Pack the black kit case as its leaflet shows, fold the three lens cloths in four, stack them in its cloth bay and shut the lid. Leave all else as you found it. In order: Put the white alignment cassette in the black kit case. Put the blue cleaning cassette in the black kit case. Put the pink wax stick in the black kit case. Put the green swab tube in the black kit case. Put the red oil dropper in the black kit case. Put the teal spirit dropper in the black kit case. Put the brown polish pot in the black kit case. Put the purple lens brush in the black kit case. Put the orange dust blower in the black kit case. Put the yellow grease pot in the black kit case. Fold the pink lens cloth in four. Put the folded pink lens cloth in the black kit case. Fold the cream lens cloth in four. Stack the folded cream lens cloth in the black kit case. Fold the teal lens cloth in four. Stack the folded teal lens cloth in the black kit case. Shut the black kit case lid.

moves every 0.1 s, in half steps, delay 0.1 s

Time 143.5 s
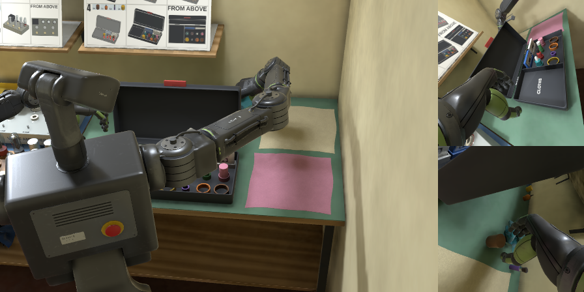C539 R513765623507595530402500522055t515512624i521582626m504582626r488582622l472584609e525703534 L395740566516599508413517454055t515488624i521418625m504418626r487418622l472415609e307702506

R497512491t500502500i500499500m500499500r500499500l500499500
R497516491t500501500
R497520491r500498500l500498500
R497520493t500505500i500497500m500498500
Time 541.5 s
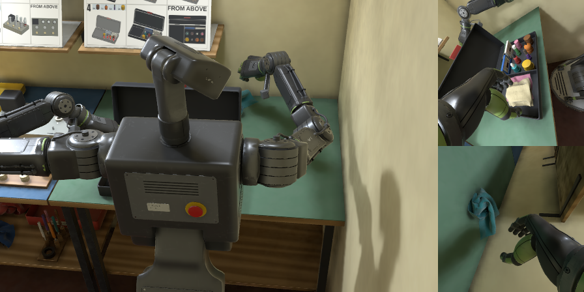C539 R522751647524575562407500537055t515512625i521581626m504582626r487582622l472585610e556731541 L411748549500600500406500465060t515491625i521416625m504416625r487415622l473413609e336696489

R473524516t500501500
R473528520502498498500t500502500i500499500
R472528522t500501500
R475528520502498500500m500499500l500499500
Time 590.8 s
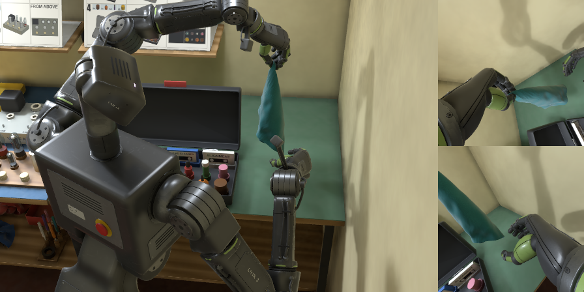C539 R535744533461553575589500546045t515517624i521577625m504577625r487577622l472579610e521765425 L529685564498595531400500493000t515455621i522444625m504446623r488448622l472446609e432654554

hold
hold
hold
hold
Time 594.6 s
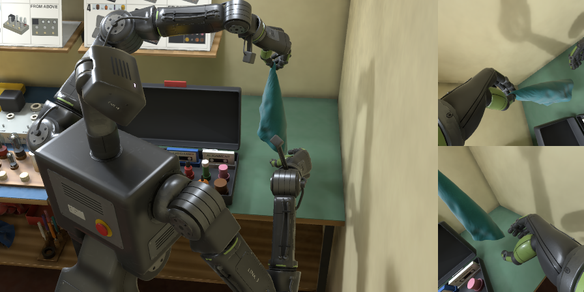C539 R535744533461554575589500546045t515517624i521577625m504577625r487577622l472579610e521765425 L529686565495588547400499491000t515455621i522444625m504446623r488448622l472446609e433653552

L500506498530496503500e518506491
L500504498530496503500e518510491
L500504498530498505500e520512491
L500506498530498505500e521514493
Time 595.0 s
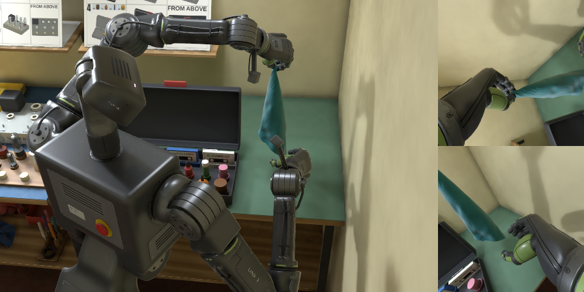C539 R535744533461554575589501546045t515517624i521577625m504577625r487577622l472579610e521765425 L530687565491576565401499488000t515455621i522444625m504446623r488448622l472446609e436654550

L500506498530496503500e521516493
L500506498532496503500e522518491
L500506498532498505500e522520491
L500506500530498505500e523522494
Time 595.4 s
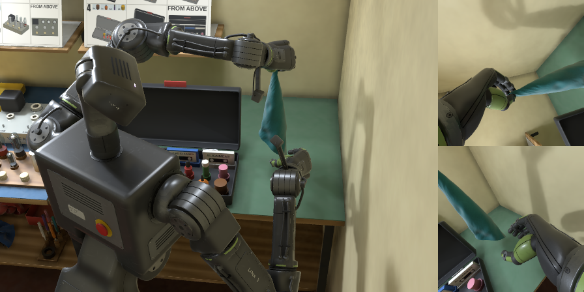C539 R535744533461554575589501546045t515517624i521577625m504577625r487577622l472579610e521765425 L531688565488559580401499486000t515455621i522444625m504446623r488448622l472446609e440657549

L500506500530496503500e523522494
L500506500528496502500e521524495
L500504500524498504500e518526499
L498504500516500503500
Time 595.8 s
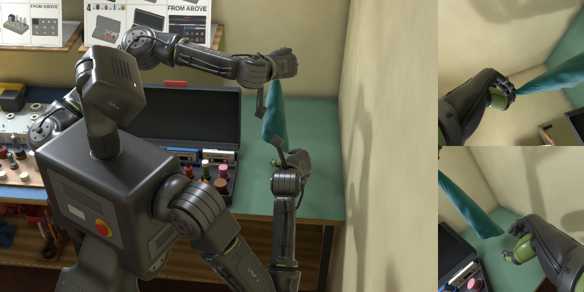C539 R535744533461554575589500546045t515517624i521577625m504577625r487577622l472579610e521764425 L531689566484540590401500483000t515455621i522444625m504446623r488448622l472446609e444662548

L496502499510500502500e508516501
R496498499
hold
hold
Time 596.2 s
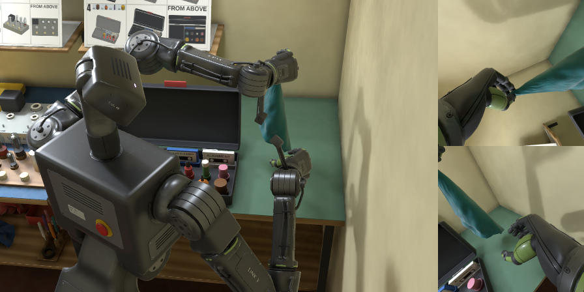C539 R535744533461554575589501546045t515517624i521577625m504577625r487577622l472579610e521765425 L531689566484535592401499483000t515455621i522444625m504446623r488448622l472446609e446665548

hold
hold
hold
hold
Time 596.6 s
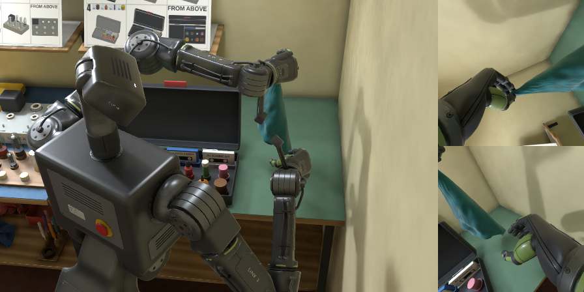C539 R535744533461554575589500546045t515517624i521577625m504577625r487577622l472579610e521765425 L531689566484535592401499483000t515455621i522444625m504446623r488448622l472446609e446665548

hold
hold
hold
hold
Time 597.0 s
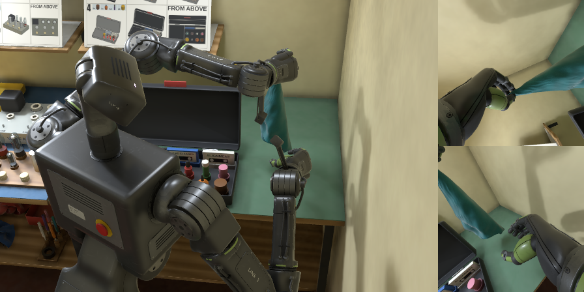C539 R535744533461554575589500546045t515517624i521577625m504577625r487577622l472579610e521765425 L531689566484535592401499483000t515455621i522444625m504446623r488448622l472446609e446665548

hold
hold
hold
hold
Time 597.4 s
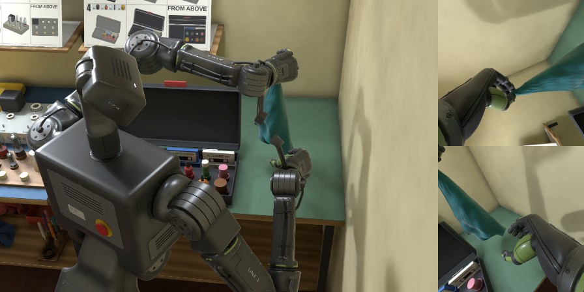C539 R535744533461554575589500546045t515517624i521577625m504577625r487577622l472579610e521765425 L531689566484535592401499483000t515455621i522444625m504446623r488448622l472446609e446665548

hold
hold
hold
hold
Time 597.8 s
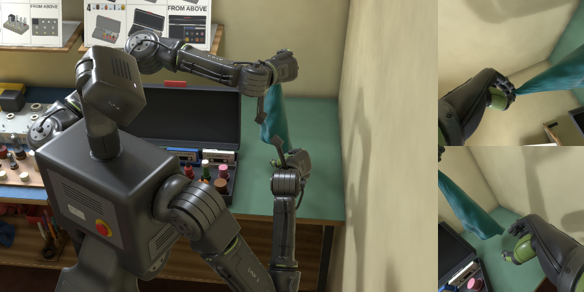C539 R535744533461554575589500546045t515517624i521577625m504577625r487577622l472579610e521765425 L531689566484535592401499483000t515455621i522444625m504446623r488448622l472446609e446665548

hold
hold
hold
hold
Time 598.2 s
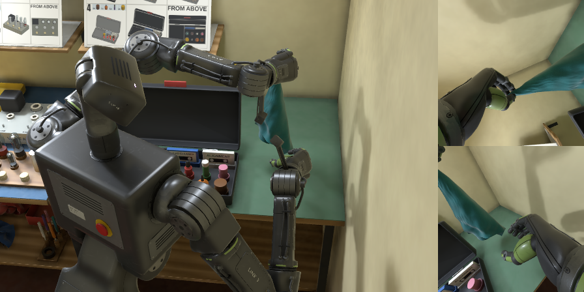C539 R535744533461554575589500546045t515517624i521577625m504577625r487577622l472579610e521765425 L531689566484535592401499483000t515455621i522444625m504446623r488448622l472446609e446665548

hold
R498498498 L496498501
R499500496 L493498507498504500500e493514517
R499502494502500500500 L490498513494512499500e482522536
R499504492 L489500520492516499500
R502504488 L486500526490518498500
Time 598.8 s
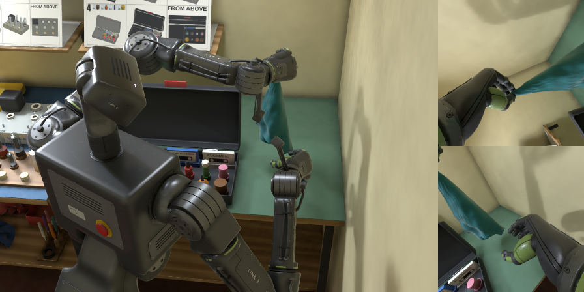C539 R535745532461553575589500546045t515517624i521577625m504577625r487577622l472579610e520765424 L531690567487536592401499487000t515455621i522444625m504446623r488448622l472446609e444667552

R504504486500498500500 L485500528488522500500
R504506485 L483500530488524500500
R504506485 L483500530488522498500
R502508486 L485500530488522498500
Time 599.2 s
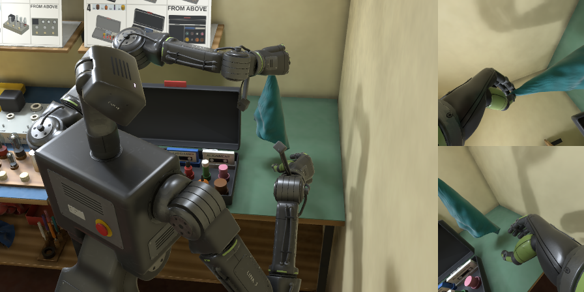C539 R536746529460553575589500547045t515517624i521577625m504577625r487577622l472579610e519764420 L529690574502544590400499503000t515455621i522444625m504446623r488448622l472446609e435669562

R502506486502498500500 L485500530488524500500
R503506484 L485504532488522500500
R504506485 L485506530488522500500
R504506486 L485508530488520502500
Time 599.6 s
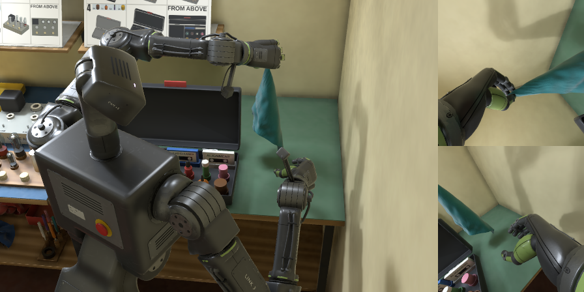C539 R537748526459552575588500547045t515517624i521577625m504577625r487577622l472579610e518763415 L527691580516551584402500519000t515455621i522444625m504446623r488448622l472446609e425673570

R504506486500498498500 L485510532489520502500
R502508486 L484512534489520502500
R503508484 L485514532489520502500
R503506484 L485512528491518503500
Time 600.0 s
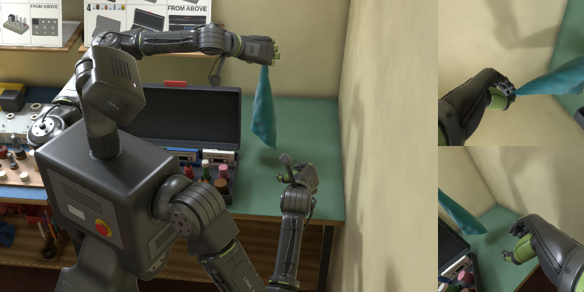C539 R538750523459552575588500548045t515517624i521577625m504577625r487577622l472579610e517762411 L525695587528559576406500534000t515455621i522444625m504446623r488448622l472446609e417677575

R504506486500498500500 L486516524493516503500
R504506486502498500500 L491518517493510503500
R504508485 L494522509496506501500
R504506485 L498526502498504500500
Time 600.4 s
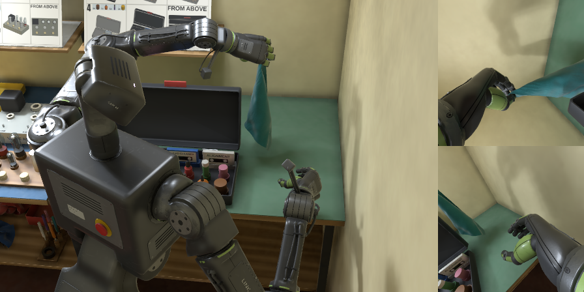C539 R540752520458552575587500549045t515517624i521577625m504577625r487577622l472579610e516760407 L523699592534563569410500544000t515455621i522444625m504446623r488448622l472446609e412682578

R502506486500498500500 L499528496e495512503
R502506486 L501528492e504506501
R504506485 L504526488498500500500
R504506486 L506526485498502502500
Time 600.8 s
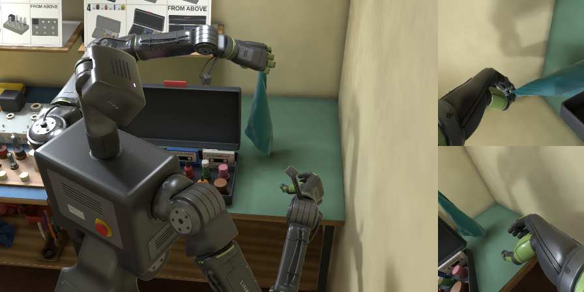C539 R541754517457552574587500550045t515517624i521577625m504577625r487577622l472579610e514759403 L524705592536564568411501546000t515455621i522444625m504446623r488448622l472446609e412684578

R502506486500498500500 L509524481496502501500
R502506486 L511522480
R503506484e499488480 L511522480496502499500
R503506484502500500500 L514522478496502499500
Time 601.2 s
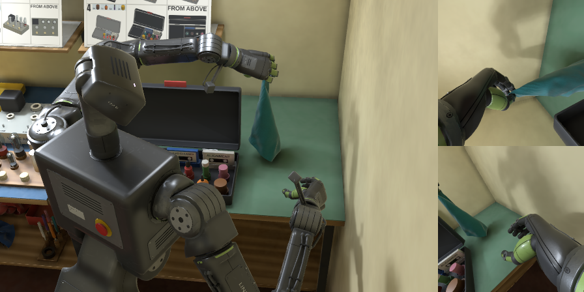C539 R542756514457551574586500550045t515517624i521577625m504577625r487577622l472579610e514757400 L526711588536566566412501547000t515455621i522444625m504446623r488448622l472446609e414687578

R504506486 L511522480496502501500
R504506486500498500500 L511522480496500501500
R502506486500498500500 L511522480496500499500
R504506486 L514522478496502499500
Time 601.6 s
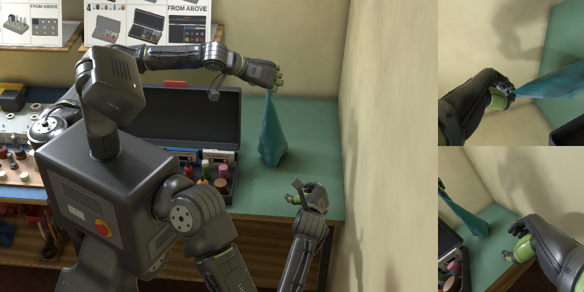C539 R543758511456551574586500551045t515517624i521577625m504577625r487577622l472579610e513755396 L529716583536568564412502548000t515455621i522444625m504446623r488448622l472446609e418689577

R504506486 L512522478496502501500
R503506484500498500500 L511522480496502501500
R503508484 L511522480496502499500
R504508486502498500500 L513522480496502499500
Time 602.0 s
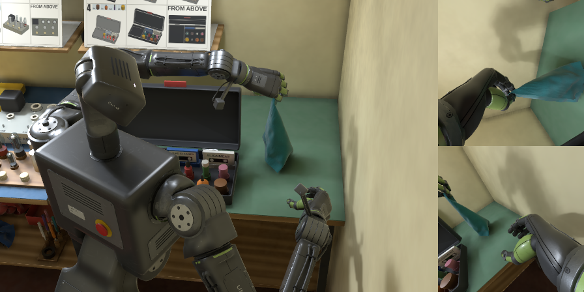C539 R545759508455551574586500552045t515517624i521577625m504577625r487577622l472579610e512753393 L533721579536570561413503549000t515455621i522444625m504446623r488448622l472446609e421692576

R504506486 L514522478496502499500
R502506486 L511520480496500499500
R502506486 L511522480496500501500
R502506486500498500500 L511520482496502501500
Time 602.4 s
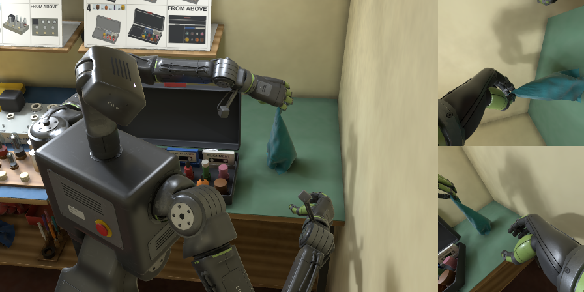C539 R546761505455550574585500552045t515517624i521577625m504577625r487577622l472579610e511752391 L536727574537572559413504549000t515455621i522444625m504446623r488448622l472446609e424695575

R502504488 L509516483496502499500
R501502492 L506510487
R499500496 L501506492
hold
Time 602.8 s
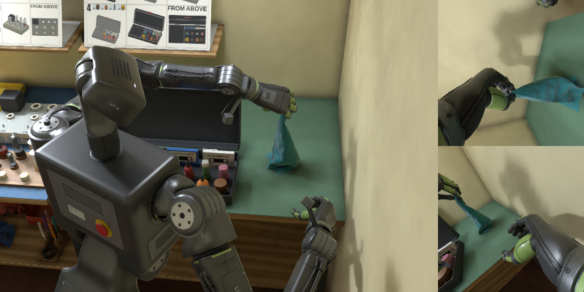C539 R547763502454550574585500553045t515517624i521577625m504577625r487577622l472579610e510751389 L539731571537574556414505550000t515455621i522444625m504446623r488448622l472446609e427698573

hold
hold
hold
hold
L500500498498500500500e507492497
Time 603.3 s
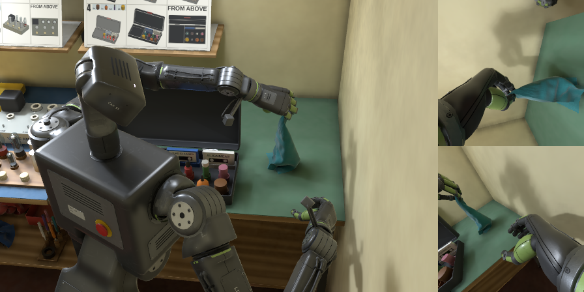C539 R547763502454550574585500553045t515517624i521577625m504577625r487577622l472579610e510751389 L539731570537574556414505550000t515455621i522444625m504446623r488448622l472446609e427698573

L501502494e507496497
L504506490498502500500
L506514485496502501500
L511516482494500501500
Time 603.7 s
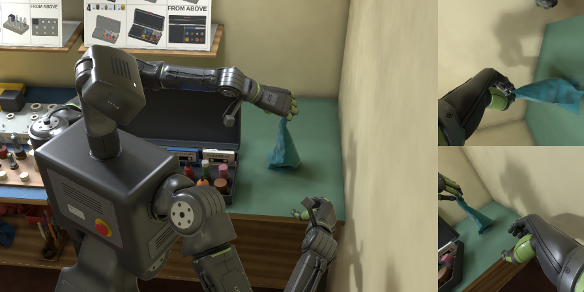C539 R547763502454550574585500553045t515517624i521577625m504577625r487577622l472579610e510750389 L540732569537574555414506550000t515455621i522444625m504446623r488448622l472446609e428698573

L513518480494500501500
L513520480494502499500
L513520480494502499500
L511520480492500501500
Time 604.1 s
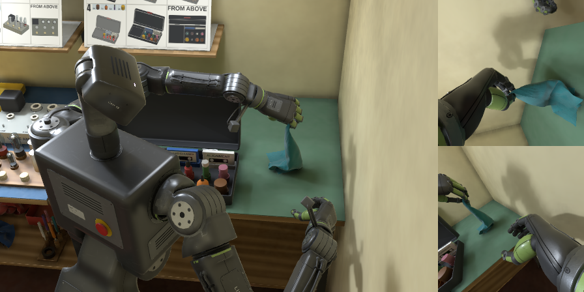C539 R547763502454550574585500553045t515517624i521577625m504577625r487577622l472579610e510750389 L543737565537577552414508551000t515455621i522444625m504446623r488448622l472446609e432701571

L511518480492500501500
L514518478494502499500
L514518478494502499500
L513520480494502501500
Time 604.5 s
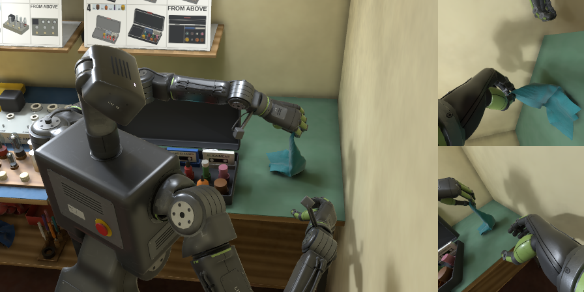C539 R547763502454550574585500553045t515517624i521577625m504577625r487577622l472579610e510750389 L546742561537580547414510551000t515455621i522444625m504446623r488448622l472446609e435704569

L511520480494500501500
L511520480494500499500
L513518480494502499500
L513520480494502501500
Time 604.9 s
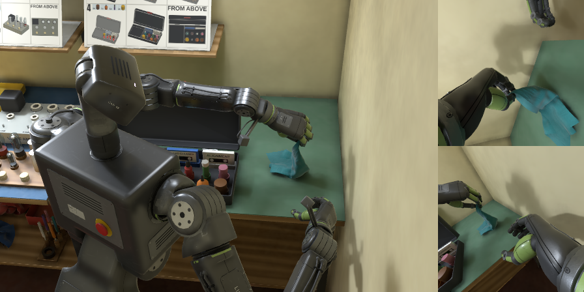C539 R547763502454550574585500553045t515517624i521577625m504577625r487577622l472579610e510750389 L550747556537582543415512551000t515455621i522444625m504446623r488448622l472446609e438707566

L514520478492500501500
L511518480492500501500
L511518480494502499500
L511518482494502499500
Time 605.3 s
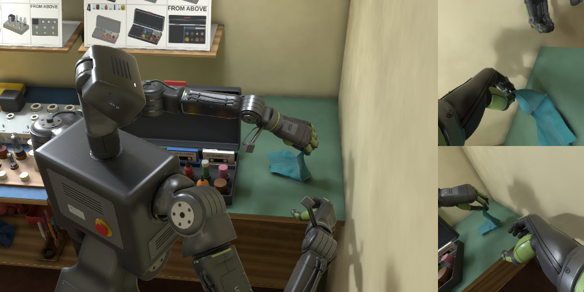C539 R547763502454550574585500553045t515517624i521577625m504577625r487577622l472579610e510750389 L553752552537585538415514550000t515454621i522444625m504446623r488448622l472446609e442710562

L511520482492500499500
L509518481492500499500
L509518481492500499500
L509518483492500499500
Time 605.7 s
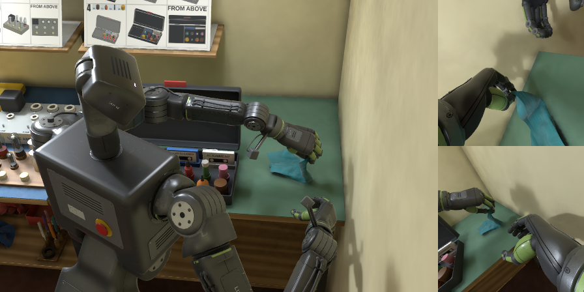C539 R547763502454550573585500553045t515517624i521577625m504577625r487577622l472579610e510750389 L556757547537587533415517550000t515454621i522444625m504446623r488448622l472446609e444714559

L507520483492500497500e510512487
L507518483492500497500
L508518485494502499500
L509518483494502499500
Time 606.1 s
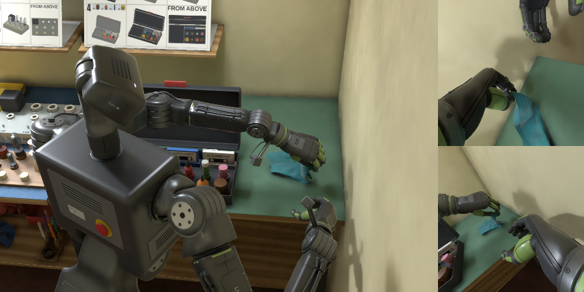C539 R547763502454550574585500553045t515517624i521577625m504577625r487577622l472579610e510751389 L558761544538588528416521549000t515454621i522444625m504446623r488448622l472446609e446716556

L509520481492500499500
L506516485492500499500
L504514486494500497500
L504508490496500497500
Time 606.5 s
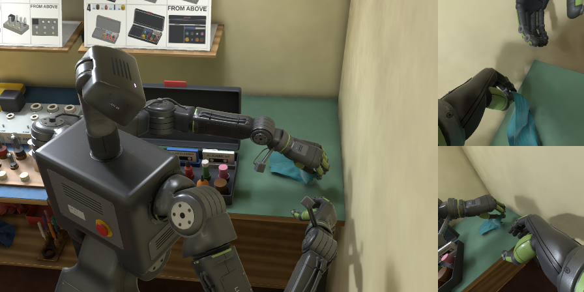C539 R547763502454550574585500553045t515517624i521577625m504577625r487577622l472579610e510750389 L561766540539589523416524549000t515454621i522444625m504446623r488448622l472446609e448720553

L501504494
L498500498
hold
hold
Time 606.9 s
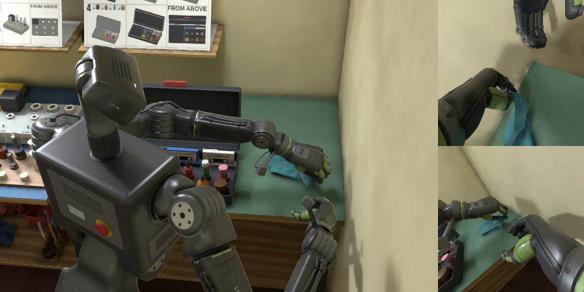C539 R547763502454550573585500553045t515517624i521577625m504577625r487577622l472579610e510750389 L562768539540589522416526548000t515454621i522444625m504446623r488448622l472446609e449721551

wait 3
L496500497498500502500
L497504493495498503500
L498510486495496505500
L499514482493496507500
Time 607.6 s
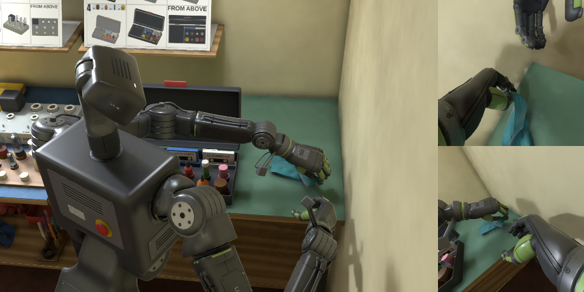C539 R547763502454550573585500553045t515517624i521577625m504577625r487577622l472579610e510750389 L562769538538590520415525547000t515454621i522444625m504446623r488448622l472446609e449721551

L499518480493496509500
L499518478493496509500
L499516480493496509500
L498514486493496507500
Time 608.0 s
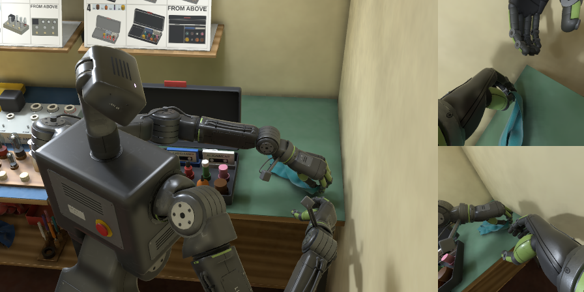C539 R547763502454550574585500553045t515517624i521577625m504577625r487577622l472579610e510750389 L562773533531594516412522543000t515454621i522444625m504446623r488448622l472446609e452722547

L498510488
L497506493498498502500
hold
hold
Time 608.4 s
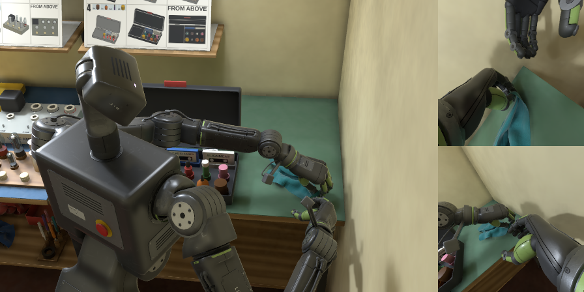C539 R547763502454550573585500553045t515517624i521577625m504577625r487577622l472579610e510750389 L562776531528595514411520541000t515454621i522444625m504446623r488448622l472446609e453723544

hold
L498496498t502491497i499508497m501502500
Lt502493497m501501500
L500494498t501497499i499505498m500499500r500498500l500498500
L502492498t501507502i499498500m500495501r500492500l500493500
L503486496t500516503i500492501m500490502r500491499l500489500
